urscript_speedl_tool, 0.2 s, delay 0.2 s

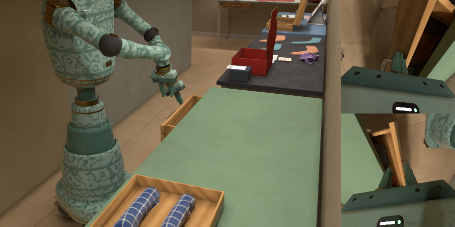R -18 618 1771, 14 98 12, -94 9 32, 33. L 59 758 2011, 44 88 -18, 82 -48 -31, 0. Base. Camera 1512, 0 38 93, 100 0 0

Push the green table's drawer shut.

speedl(in_tool([0.000, 0.000, 0.000, 0.00, 0.00, 0.00]), a=5) # right
rq_move(179) # right
speedl(in_tool([0.003, 0.068, 0.034, -0.03, 0.01, 0.00]), a=5) # left
rq_move(255) # left
set_base([0.000, 0.000, 0.00])
